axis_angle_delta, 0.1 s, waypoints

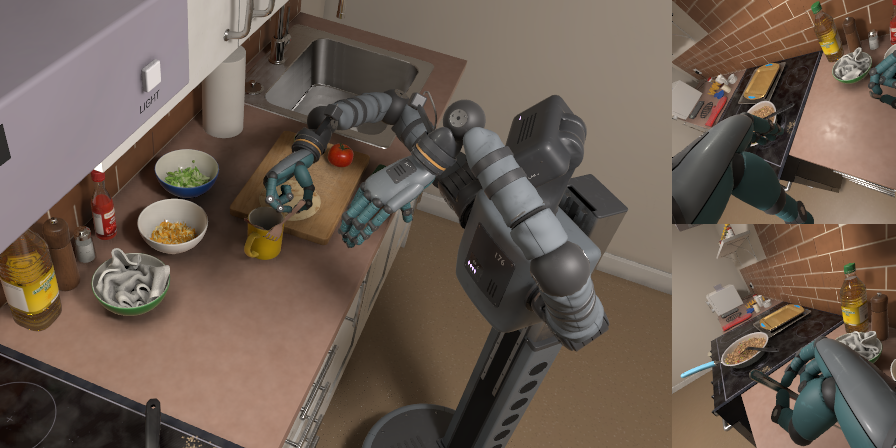R 453 -191 253, 11 85 -51, 99 -8 8, 0, tips 17 36 107, 19 54 107, 6 45 62, -10 43 56, -22 42 51. L 382 -20 367, 0 0 -100, -100 0 0, 96, tips 15 12 123, 21 -106 124, 4 -106 125, -13 -107 122, -28 -104 102. Camera 868 664 1116, -38 -63 -68, -90 41 12

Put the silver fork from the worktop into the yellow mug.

right position: -2.1 -8.6 0.6; rotation: 0.67 -0.40 -0.63 6.3; thumb: 0.1 0.7 -0.4; index: 0.1 -0.3 -0.1; middle: 0.0 0.0 0.0; ring: 0.0 0.0 0.0; little: 0.1 0.0 0.1
left position: 0.0 0.0 0.0; rotation: -0.38 -0.91 0.17 0.1
